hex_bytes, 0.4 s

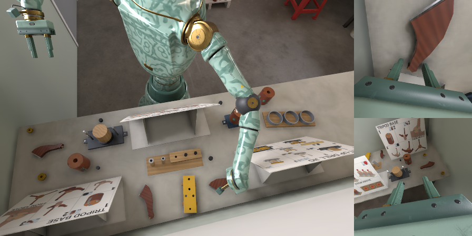R -511 602 549, 7 66 -75, -99 -2 -11, 50. L 314 951 116, 25 96 9, -32 -1 95, 50. Base. Camera 966, 4 91 42, 100 -4 0

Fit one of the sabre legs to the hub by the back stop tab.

8008008008008008008C17FC8028028137F4810FFF800800800
